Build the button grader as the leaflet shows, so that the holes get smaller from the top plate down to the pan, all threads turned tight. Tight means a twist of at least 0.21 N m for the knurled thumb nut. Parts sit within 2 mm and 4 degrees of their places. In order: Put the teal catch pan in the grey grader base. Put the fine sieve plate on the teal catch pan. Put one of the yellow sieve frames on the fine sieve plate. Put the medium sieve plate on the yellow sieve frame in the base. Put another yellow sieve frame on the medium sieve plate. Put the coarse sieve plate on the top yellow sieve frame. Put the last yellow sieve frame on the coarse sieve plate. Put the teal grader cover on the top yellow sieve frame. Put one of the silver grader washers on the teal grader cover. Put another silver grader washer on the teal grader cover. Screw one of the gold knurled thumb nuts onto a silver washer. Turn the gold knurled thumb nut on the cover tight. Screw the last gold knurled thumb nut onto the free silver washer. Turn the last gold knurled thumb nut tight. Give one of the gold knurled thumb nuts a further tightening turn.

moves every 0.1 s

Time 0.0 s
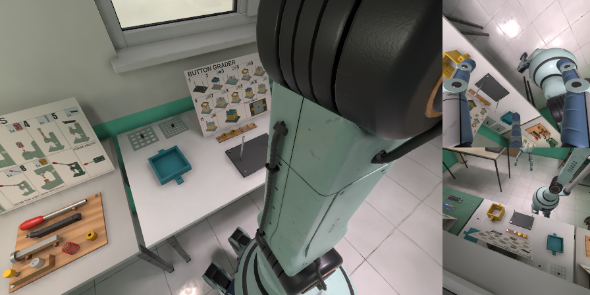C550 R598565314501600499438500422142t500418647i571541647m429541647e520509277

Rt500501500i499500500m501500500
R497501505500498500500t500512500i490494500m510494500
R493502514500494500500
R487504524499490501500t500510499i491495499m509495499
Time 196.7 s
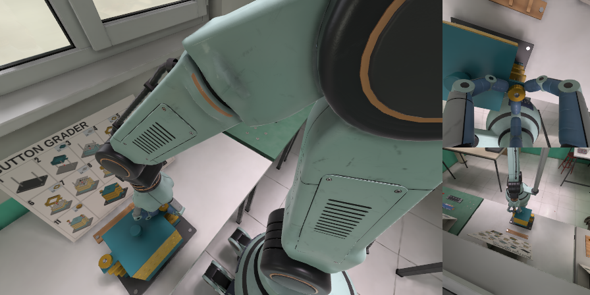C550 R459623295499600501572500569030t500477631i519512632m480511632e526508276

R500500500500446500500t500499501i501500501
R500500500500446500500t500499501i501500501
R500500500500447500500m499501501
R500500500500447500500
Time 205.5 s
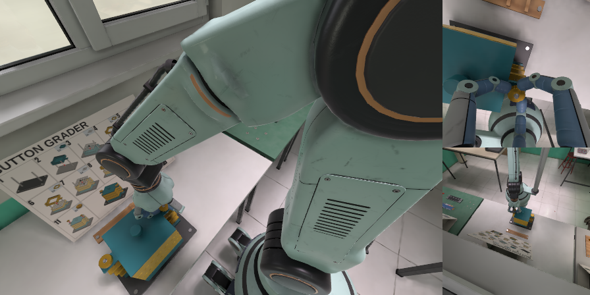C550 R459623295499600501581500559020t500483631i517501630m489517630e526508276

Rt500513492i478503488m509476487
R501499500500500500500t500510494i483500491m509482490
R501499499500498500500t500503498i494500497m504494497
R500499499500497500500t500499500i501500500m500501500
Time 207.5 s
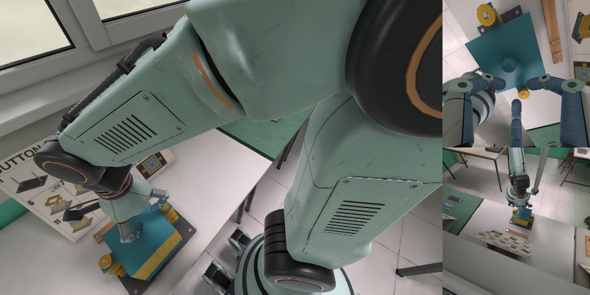C550 R450610284499600501492499600039t500473632i524514632m477514632e527508276

R478498472500452500500
R477501471499452500500
R477504472499452500500
R478507474499451500500
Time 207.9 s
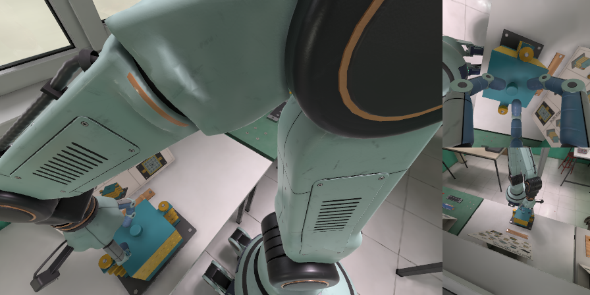C550 R440611272499600501427499569039t500473632i524514632m477514632e518510277

R481511477499451500500
R485515481499453500500
R490519487500461501500
R495520494500472501500t500505500i496498500m504497500
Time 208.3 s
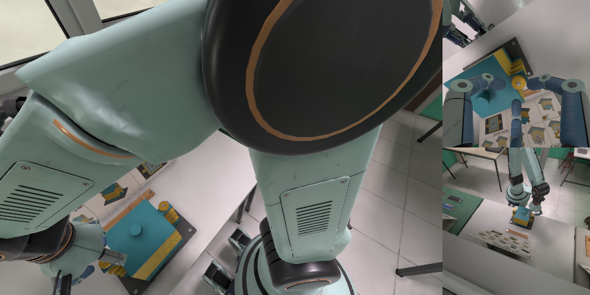C550 R434617263499600501400499506039t500473632i524514632m477514632e508512276

R499517498499485500500
R500513500499495500500i496498500
R500507500t500503500i496498500m504498500
Rt500503500i497498500
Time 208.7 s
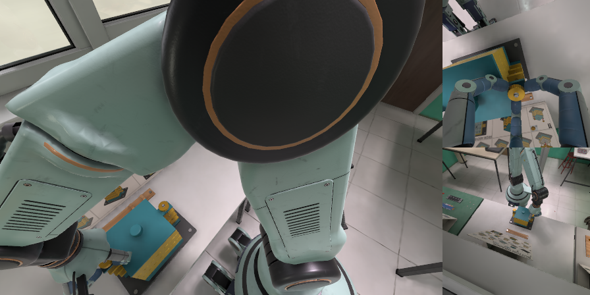C550 R433623262499600500400499492029t500478633i519511632m481511632e505513275

Rt500500501i499500500m500500501
Rt500501498i496497497m504497497
Rt500504496i492495494m509495494
Rt500503497i494497496m506496496
Rt500504498i494497497m507496496
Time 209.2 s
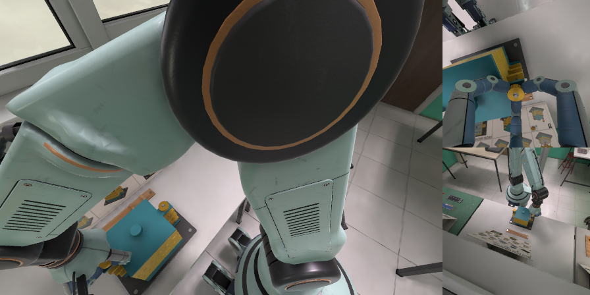C550 R433623262499600500400499492023t500480631i516509631m483510631e505513275

Ri493497497m508496496
R501500500500504500500t500506497i490495495m511494494
R500500500500520500500t500511494i485492490m516491489
R500500500500538500500t500512493i483490487m518489486
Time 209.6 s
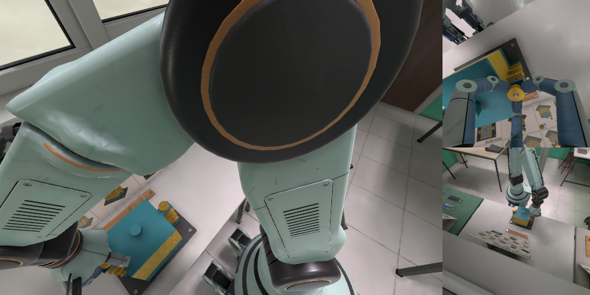C550 R433623262499600500401499514022t500481631i516508631m484511631e505513275

R501500500500546500500i483492488m516488487
R501499500500547500500t500511494i483494489m515487488
R501499500500548500500t500512493i480494487m517485486
R501499500500548500500t500514491i478493484m519483483
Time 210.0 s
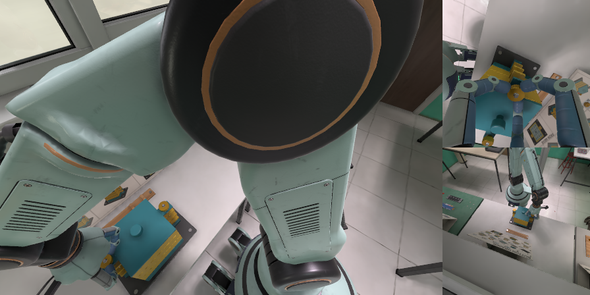C550 R433623262499600500435499576021t500482631i517506631m485512631e505513275

R501499500500548500500t500516490i476492482m520482481
R501499500500547500500t500515490i476493482
R501499500500547500500i476494483m519481482
R501499500500547500500i476495483m518481482
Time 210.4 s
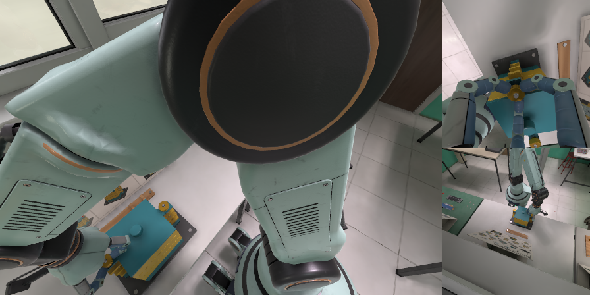C550 R433623263499600500501500600020t500482631i517505630m486513631e505513275

R501499500500543500500
R501499499500538500500t500514491i476496484m516479483
R501499499501536500500
R501499500501536500500i476498484m515479484
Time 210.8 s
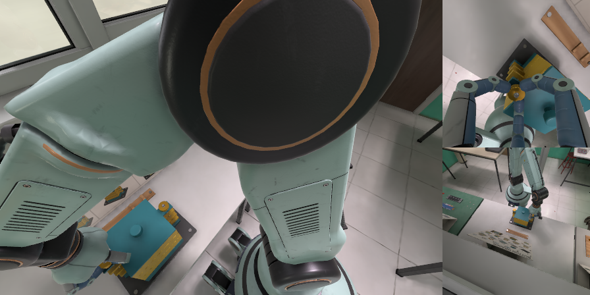C550 R433623262499600501555500583020t500482631i518504631m487513631e505513275

R501499500500536500500
R501499499500533500500t500513491i476500485m513478484
R502499498500521500500i477501486
Ri478503487m511476484
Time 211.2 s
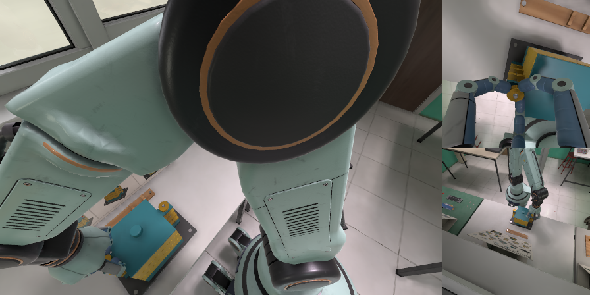C550 R433623263499600500582500557020t500482631i516503630m488515631e505513275

Ri478504488m510475485
Rt500512492
R501499498501499500500t500509494i483501491m510481488
R501499498501488501500t500503498i494500498m504494497
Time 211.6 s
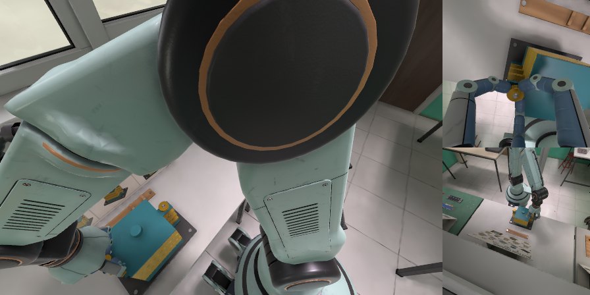C550 R433623263499600501580500560020t500481631i516503630m488515631e504513275

R501499498500476501500t500499500i501500500m499500500
R501500498500470500500t500497500i502501500m498501500
R501500498500469500500t500496500i503502499m497502500
R501500499500469500500
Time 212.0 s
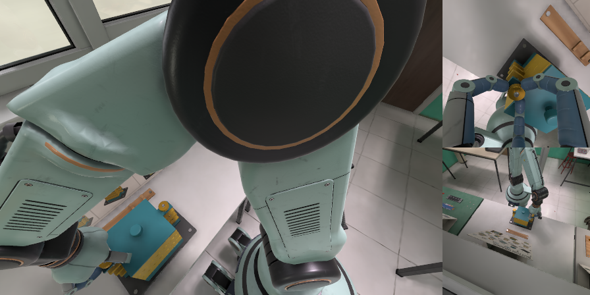C550 R433623262499600500547500588028t500477632i521506631m485516631e505513275

R500500500500470500500t500499500
R500500500500469500500
R500500500500469500500i499499499
R500500500500470500500
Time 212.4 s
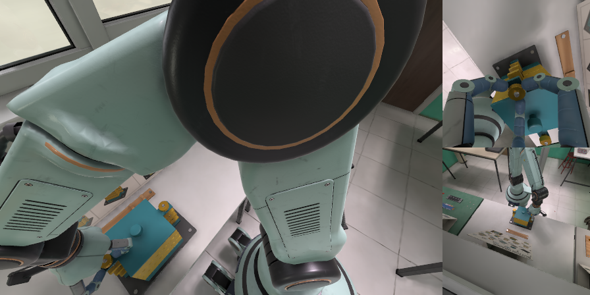C550 R433623262499600500501500600029t500477632i521506630m484517632e505513275

R500500500500472500500t500505501i500506502m500492501
R500500500500483500500
Ri500505502m501493501
Rt500501499i497500499m503497498
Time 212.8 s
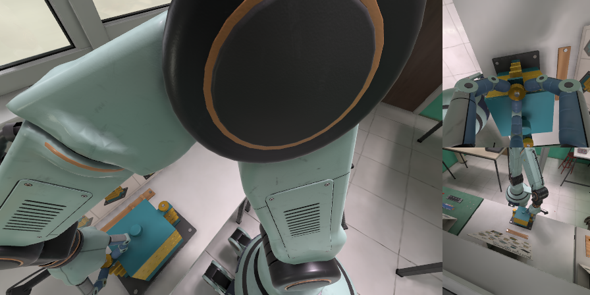C550 R433623262499600500481500598026t500480633i520512632m483511633e505513275

Rt500508494i488494493m512493491
Rt500514490i481489486m519489484
R500500500500503500500t500516489i480489485m521488482
R500499500500513500500t500513492i484490489m518490486
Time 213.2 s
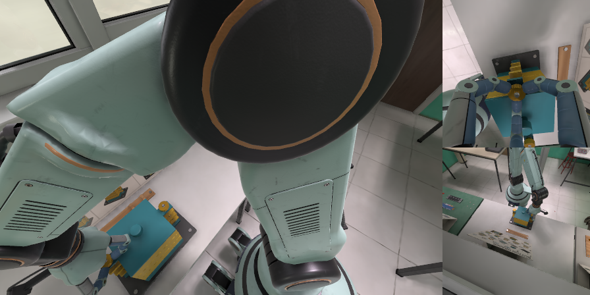C550 R433623262499600500485500599021t500482631i517510630m485510631e505513275

R500499500500524500500t500514491i482489487m520489484
R499499500500529500500i482491488m518488485
R499499500500529500500t500512493i483494490m515488488
R499499500500529500500t500513491i480495488m515486486
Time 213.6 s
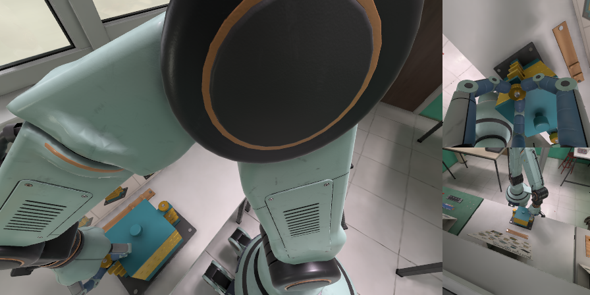C550 R433623262499600500527500596021t500482631i519505630m489514631e505513275

R499499500501528500500t500515490i477495486m516483484
R500499500501518500500t500516489i477496485m516480482
R501499500t500515490i479499487m514479483
Rt500514491i480501489m512478484
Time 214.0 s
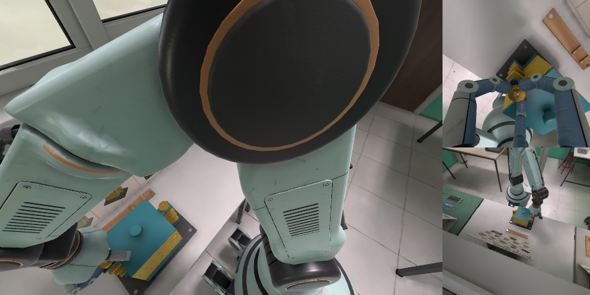C550 R433623262499600501547500588020t500483631i518502629m490516631e504513275

hold
R501499500500502500500t500513492i480503490m511477486
R501499500500509500500
R501499500500515500500t500512492i480505490m509477486
R502499500500512500500m509476486
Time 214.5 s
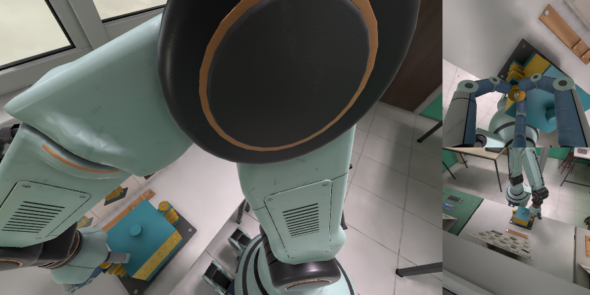C550 R433623262499600500557500582020t500483631i518502630m490517631e504513275

Ri481506491m508475486
Ri481507491
Rt500511492i481508492m507474486
Rt500509495i485504494m507480490
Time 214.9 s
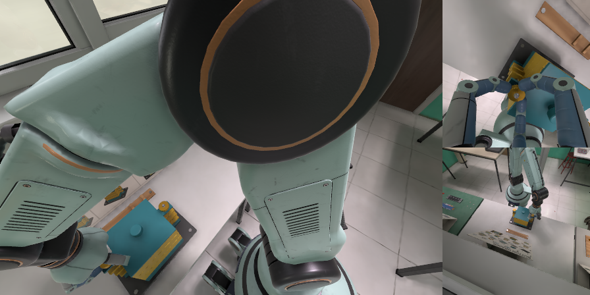C550 R433623262499600500560500580021t500482631i518503630m489516631e505513275

R502499500500499500500t500503498i495501498m504495497
R502499499500497500500t500499500i501500500m500501500
R501500499500496500500t500497500i502502500m498502500
R501500500500495500500t500495500i503503500m495502500
